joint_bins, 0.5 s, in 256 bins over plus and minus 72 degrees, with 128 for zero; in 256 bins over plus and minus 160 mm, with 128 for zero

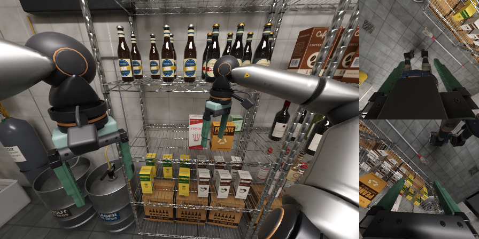R joints 13 118 13 109 -54 101 -151, 304 -391 238, 4 2 -100, 8 100 2, 80. L joints 129 -1 -91 77 129 -97 80, 341 -66 249, 0 0 -100, 0 -100 0, 80. Torso joints 383. Camera 109 -61 473, 68 -61 -40, -66 -75 0

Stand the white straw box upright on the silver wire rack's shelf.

150 115 110 126 118 124 152 255 128 128 128 128 128 128 128 255 128
